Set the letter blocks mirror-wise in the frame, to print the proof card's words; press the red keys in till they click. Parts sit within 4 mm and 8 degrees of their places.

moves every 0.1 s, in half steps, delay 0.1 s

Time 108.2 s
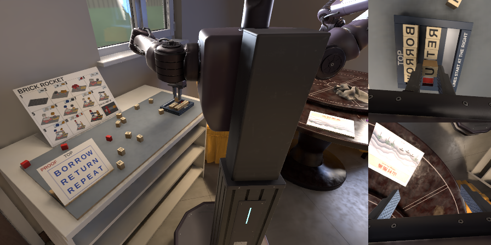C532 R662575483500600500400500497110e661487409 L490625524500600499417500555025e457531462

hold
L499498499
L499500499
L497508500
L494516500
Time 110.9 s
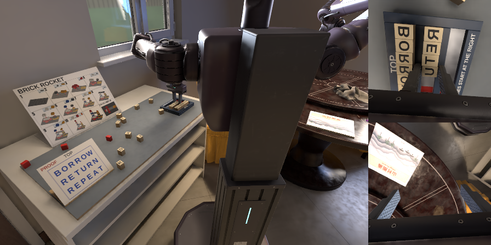C532 R662575483500600500400500497110e661487409 L489633524500600500417500555031e458536463

L496466499
L489472500500498500500
L470482501500490500507
L445492507501482499500
L422498510501474499500e486500492
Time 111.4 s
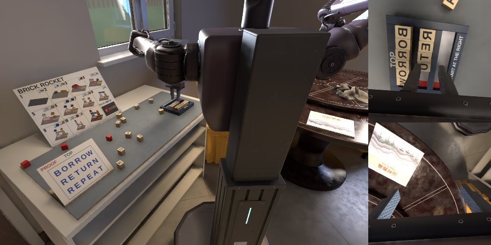C532 R662575483500600500400500497110e661487409 L482627525500600500413500549031e454533461

Re501502507 L407500511500466500500e487502493
L402500513500462500500e492508494
L404500511500466500500e494510497
L421494511500474500500e503506506
L446500506500482500500
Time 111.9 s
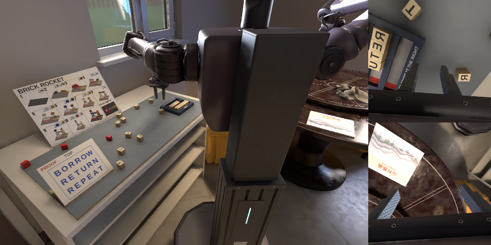C532 R662575483500600500400500497110e661488409 L459627529500600500403500522038e450533458

L473500501
L490498499501498501500
hold
hold
hold
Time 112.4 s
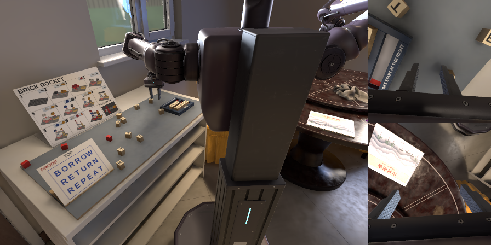C532 R662575483500600500400500497110e661488409 L454627529500600500401500517038e450534458

hold
hold
L499500496
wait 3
B503503500
B512510500
B522519500
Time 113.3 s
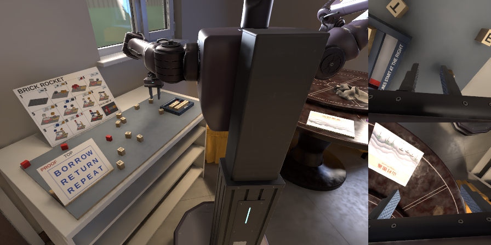C532 R661575484499600500400499497110e660488411 L452626531499600501401499517038e448534460

B527523500
B524521500
B514512500
hold
hold
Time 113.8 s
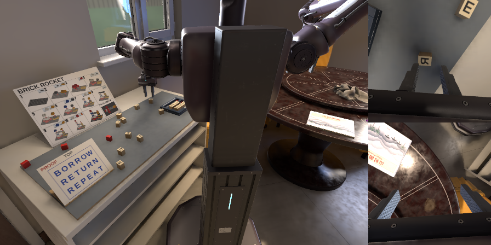C532 R649575497501600499400501497110e651488420 L441629542500600499401501517038e439534470

hold
hold
hold
hold
hold
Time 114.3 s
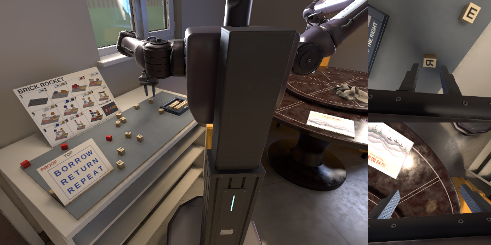C532 R652576494500600500400500497110e651488420 L443627541500600500401500517038e440534470

hold
hold
L501508496
L503524497
L503532497
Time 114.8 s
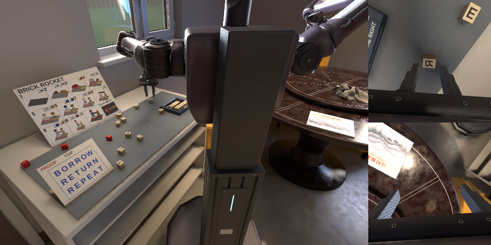C532 R651575494500600500400500497110e651488420 L444629540500600500401500517038e440535470

L501532496500498500500
L501524496
L501516496
L500508497
hold
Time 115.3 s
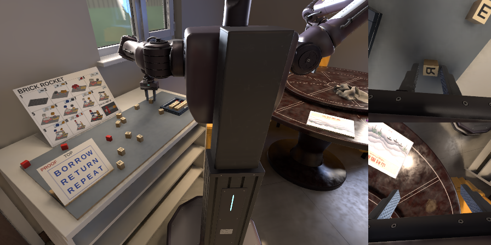C532 R651575494500600500400500497110e651488420 L444636540500600500401500516038e442539470

hold
L499498496500500500462
hold
hold
L500498497
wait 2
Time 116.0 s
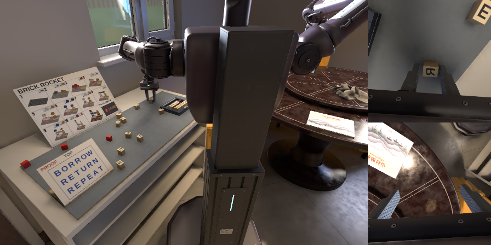C532 R651575494500600500400500497110e651488420 L444636540500600500401500516027e442539470

hold
hold
L500482497
L500462497
L503446497
L511442494500502500500
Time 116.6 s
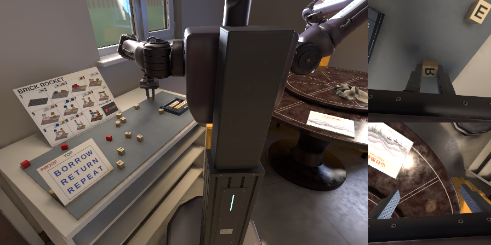C532 R651575494500600500400500497110e651488420 L444630540500600500401500516025e440535469

L535460487500508500500
L562482480499514499500
L588494477499522499500e510488507
L602498474500528500500
L607500472500530500500
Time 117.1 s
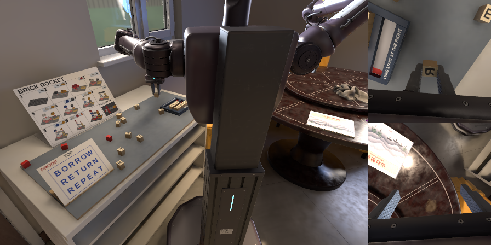C532 R651575494500600500400500497110e651488420 L460623536500600500404500529025e440531469

L607500472500532500500e534486520
L603498473500530500500e538482521
L596498474499524499500e542494523
L571506480500516497500e535504518
L542512486501510499500
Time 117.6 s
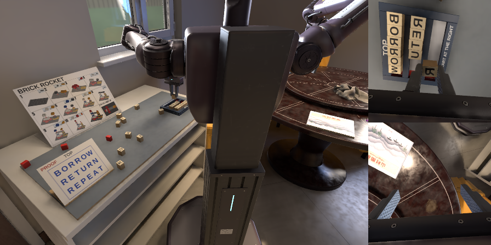C532 R652575494500600500400500497110e651488420 L486623530500600500414500552025e447528473

L518508493
hold
hold
hold
hold
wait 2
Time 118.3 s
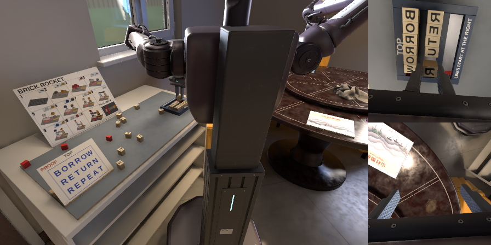C532 R652575494500600500400500497110e651488420 L492625529500600500417500555025e449529474

L496498499
hold
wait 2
L499508496
L499518496499500501500
L497520497
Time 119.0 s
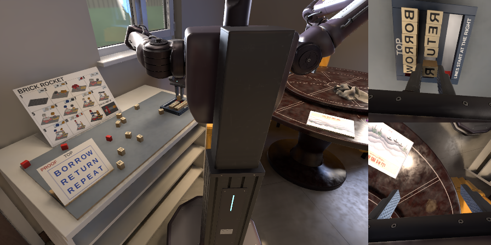C532 R652575494500600500400500497110e651488420 L492626529500600500417500555025e449529474

L497518497
L499514496
L499508496
L496504499
hold
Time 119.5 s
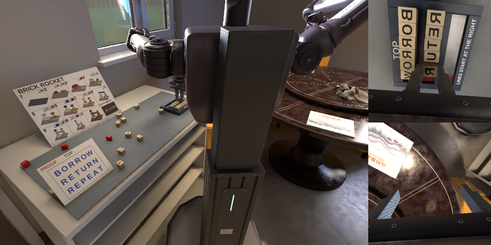C532 R652575494500600500400500497110e651488420 L492630528499600500417500555025e450532475

L496506496
L497510494
L497510494
L497508494
hold
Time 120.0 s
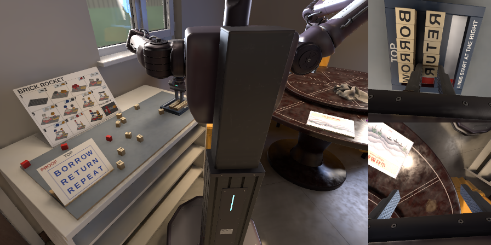C532 R652575494500600500400500497110e651488420 L491633528499600499417500555025e450533475

L497502497
L497500497
hold
L497500497500500500510
L497500497500500500506
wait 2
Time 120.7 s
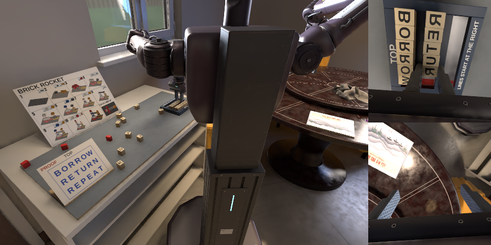C532 R652575494500600500400500497110e651488420 L491633528499600500417500555035e449533475

L500496497
L500482497
L499468499
L492470494500502500500
L483480486499504499504
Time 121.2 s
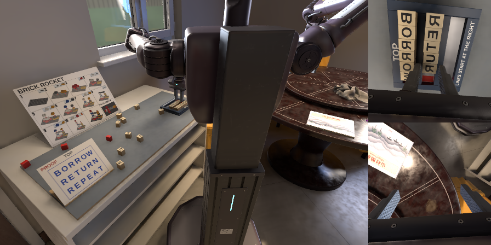C532 R652575494500600500400500497110e651488420 L491629528499600500417500556031e449532474

L462490470499508499500e462486479
L438496455500514500500e442486465
L421498441500522500500e428490451
L412500435500528500500e428488442
L411500434500532500500
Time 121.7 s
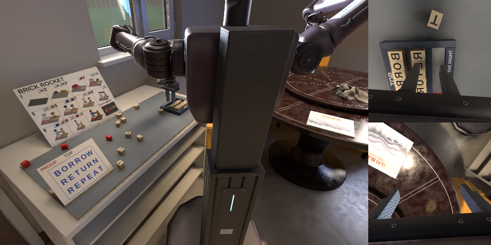C532 R651575494500600500400500497110e651488420 L476627517500600499426500567035e435528466

L411498434500536500500
L411498434500538500500
L411500434500538500500
L411500434500538500500
L409500435499536501500e459504417
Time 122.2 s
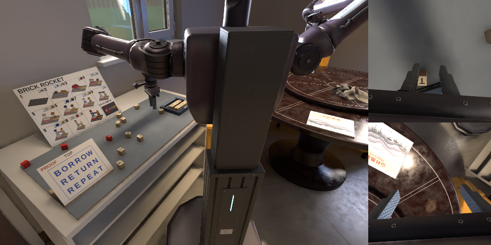C532 R651575494500600500400500497110e651488420 L451627499500600500453500588035e417527444

L411500434499536501500e466516415
L414498434500538500500e470532405
L411500434500536500500
L412500435500534500500
L415502435499528501500
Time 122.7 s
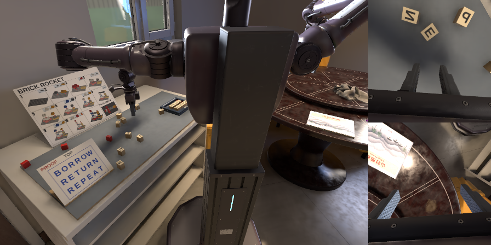C532 R651575494500600500400500497110e651488420 L424627479500600500489500599035e406536411

L422506442499522501500
L441510458500516500500e499506456
L463514472500510500500
L484510487
L497502497
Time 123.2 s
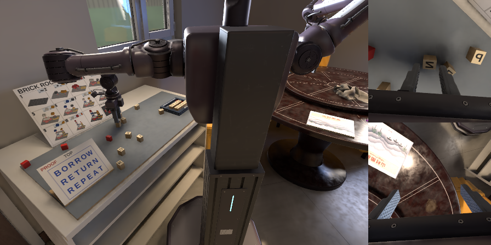C532 R651575494500600500400500497110e651488420 L410630469500600500502500600035e406538400

hold
hold
hold
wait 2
L504498499
hold
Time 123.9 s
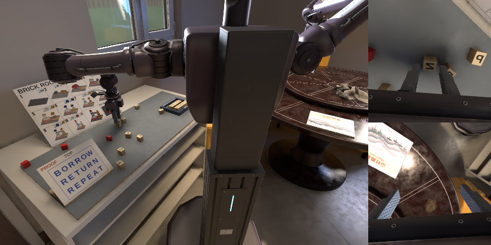C532 R651575494500600500400500497110e651488420 L411630469500600500502500600035e406539400

hold
hold
L501512499
L499524499
L499526499501500501500
L500518500
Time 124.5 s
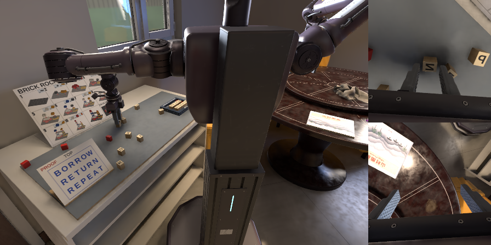C532 R651575494500600500400500497110e651488420 L411633469500600499502501600035e406538401

L501508499
L500502497
hold
L500498497500500500465
hold
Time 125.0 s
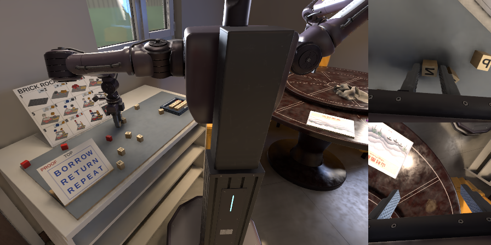C532 R651575494500600500400500497110e651488420 L410636469499600500502500600035e406538401

hold
hold
hold
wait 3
L501482499
L501462499
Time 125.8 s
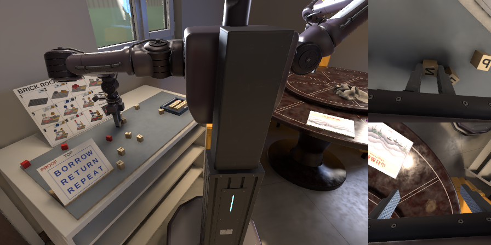C532 R651575494500600500400500497110e651488420 L410636469499600500502500600025e406538401

L504448501
L510444504500498500500
L528460520500494500500
L548484534499490499500
L568496551499484499500
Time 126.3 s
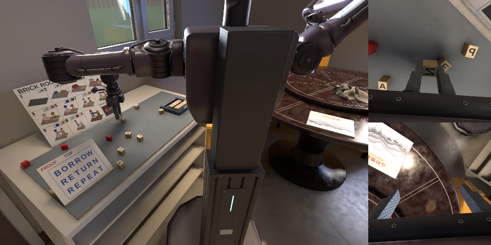C532 R651575494500600500400500497110e651488420 L413624471499600501499499600025e406538400

L579500559500478500500
L586498561500474500500
L588498562500470500500
L585498562500466500500e523480596
L585498562503464500500
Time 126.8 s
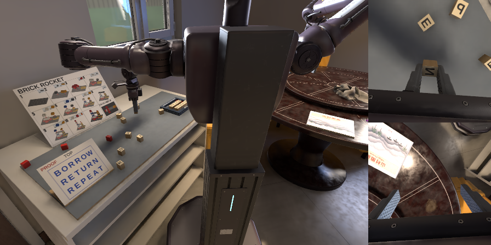C532 R651575494500600500400500497110e651488420 L437624489499600499475501597025e409532428

L585496562503464500500
L585498562500466500500
L585500562499466499500
L585500562501464499500e564482589
L585498562501464499500
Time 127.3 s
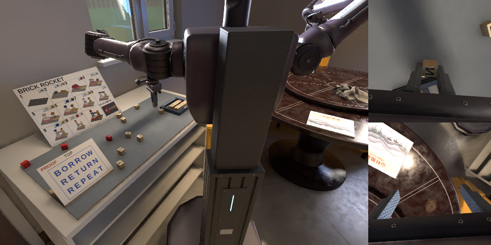C532 R651575494500600500400500497110e651488420 L461624507500600499444501583025e423529453

L584496564503466500500
L584500561500468500500e582500573
L582498562500472500500e591488568
L579496559503476500500
L572498552503482500500
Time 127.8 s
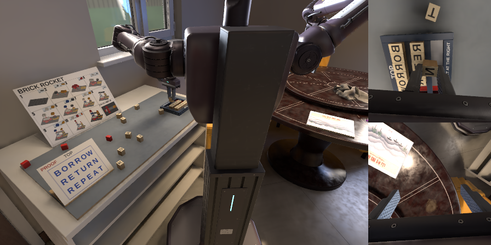C532 R651575494500600500400500497110e651488420 L484624525499600499422500563025e444528472

L552506538500488500500
L533510524500492500500
L513506510
L500502500501500499500
L497500497
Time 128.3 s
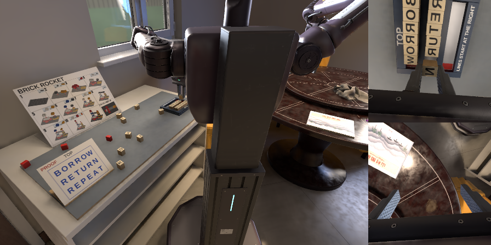C532 R652575494500600500400500497110e651488420 L495625533499600499417500555025e455530477

hold
hold
hold
L497498497
L494498497
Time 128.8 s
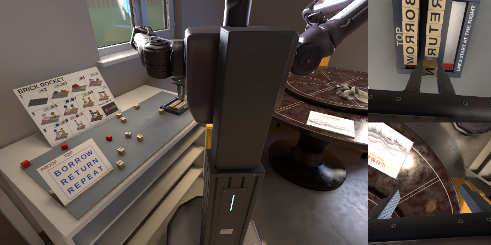C532 R652575494500600500400500497110e651488420 L495626533500600500417500556025e454531477

hold
hold
hold
L499506499
L499516499
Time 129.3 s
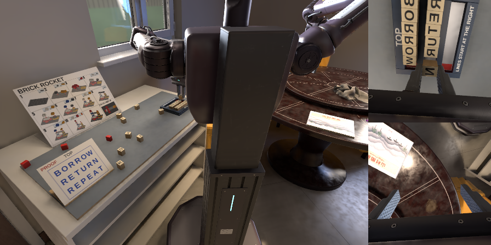C532 R652575494500600500400500497110e651488420 L495626533500600500417500556025e454531477

L499520496
L499518496
L497512497
L497508497
L496504499
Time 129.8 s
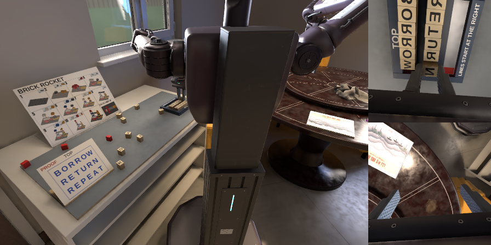C532 R652575494500600500400500497110e651488420 L495630533500600500417500556025e455533477

L494502497
L494504497
L497510494
L497512494
L497510494
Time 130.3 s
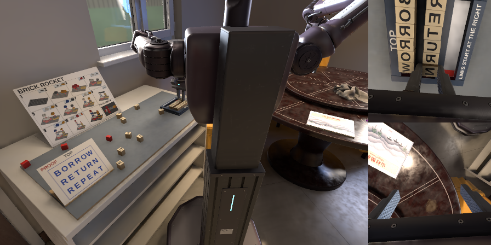C532 R652575494500600500400500497110e651488420 L494633532500600500417500556025e454535477

hold
hold
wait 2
L497500494
hold
hold
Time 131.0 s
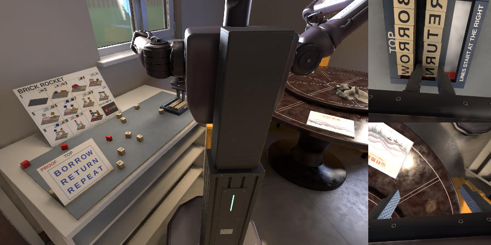C532 R652575494500600500400500497110e651488420 L494633532500600500417500556025e454535477

L499500496500500500510
L499500496500500500506
hold
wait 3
L499496499
L499482499
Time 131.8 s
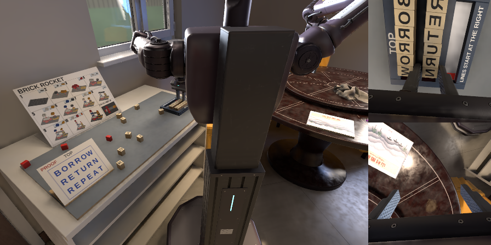C532 R651575494500600500400500497110e651488420 L494634532500600500417500556031e454535477

L497468497
L493470493e494482497
L483478489500498500507e486484494
L460490475e463488483
L439496459500498500500
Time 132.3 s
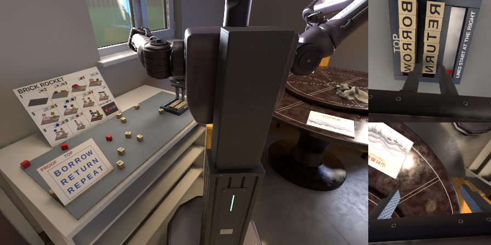C532 R652575494500600500400500497110e651488420 L492627530500600500417500555031e448530474

L422500442499496499500
L416498436500494497500
L414498434500494500500
L415498432500492500500
L416500431500490500500e435498429
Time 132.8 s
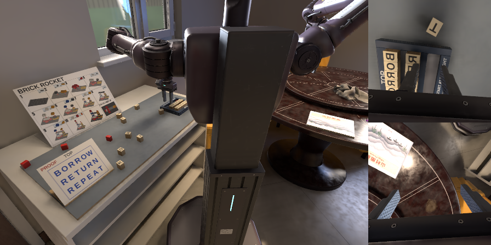C532 R651575494500600500400500497110e651488420 L472627516500600500414500552038e430530462

L418500429499490501500e439498425
L419500428499490501500e448502422
L421500424500488500500e450508411
L424498424500486500500e456512405
L424498424500486500500e466514407
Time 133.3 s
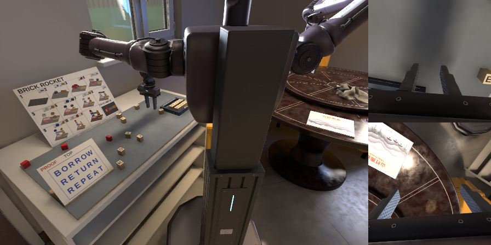C532 R651575494500600500400500497110e651488420 L447627494500600500409500541038e411531433

L426500424500484500500
L428500419499484501500
L429500418499484501500
L432500418500484500500
L433500417500484500500
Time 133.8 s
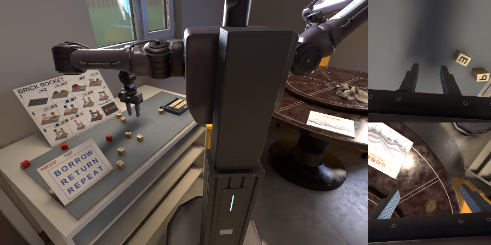C532 R651575494500600500400500497110e651488420 L429627475500600500404500529038e406537409

L435500415500484500500e513504405
L436498414500484500500e517482415
L438498412499484501500e520470424
Re499498501 L439500411499484501500e524460431
L442500411500484500500e528450435
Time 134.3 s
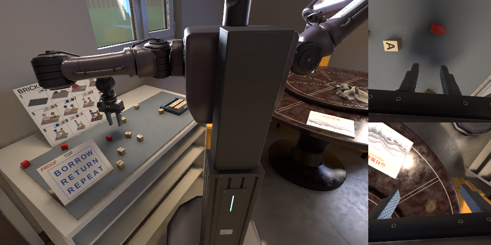C532 R651575494500600500400500497110e651487421 L409627449500600500401500512038e412534378

L443498410500486500500e531460441
L443496410500488500500e534474443
L448498408500488500500e535482445
L450500405500488500500e535486450
L452500407500490500500e532486459
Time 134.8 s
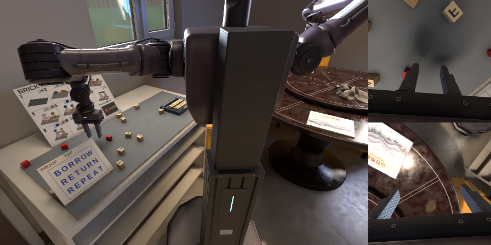C532 R651575494500600500400500497110e651488421 L395627426500600500400500500038e419527365

L453500402499490501500e531484466
L453498402500492500500e530484470
L456500402500494500500e527490473
L460502407
L463506412500496503500
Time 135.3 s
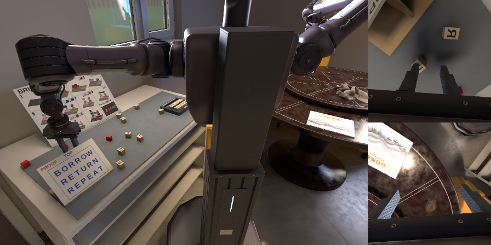C532 R651575494500600500400500497110e651488421 L381628398501600500400501492038e429522354

L474512435
L486514458500498500500
L494510480
hold
hold
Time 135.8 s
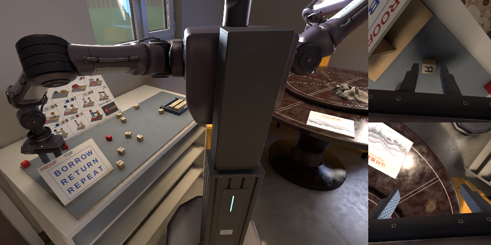C532 R651575494500600500400500497110e651488421 L375630385500600500401500490038e430522353

hold
hold
hold
L503498500
hold
hold
